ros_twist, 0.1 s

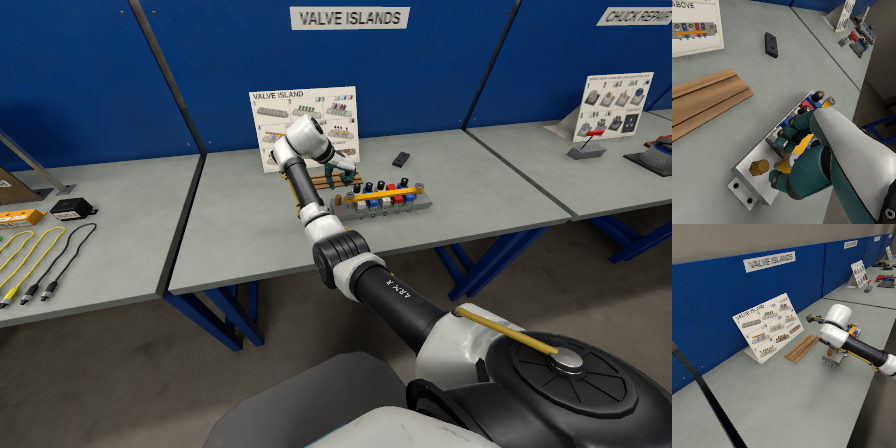R 619 -277 119, 0 0 -100, 12 -99 0, 30, tips 14 24 124, 24 70 126, 6 69 125, -10 40 68, -22 40 58. Base. Head -23 46. Camera 90 -35 571, 61 -27 -74, -39 -92 2

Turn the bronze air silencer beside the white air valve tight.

twist: {linear: {x: 0.004, y: 0.002, z: 0.125}, angular: {x: 0.00, y: 0.00, z: 0.00}}
gripper: {position: 0.030}
thumb: {thumb_x: 0.000, thumb_y: 0.000, thumb_z: 0.000}
index: {index_x: 0.000, index_y: 0.000, index_z: 0.000}
middle: {middle_x: 0.000, middle_y: 0.000, middle_z: 0.000}
ring: {ring_x: 0.002, ring_y: 0.003, ring_z: -0.010}
little: {little_x: 0.000, little_y: 0.000, little_z: 0.000}
cmd_vel: {linear: {x: 0.000, y: 0.000}, angular: {z: 0.00}}
head: {pan: 0.00, tilt: 0.00}
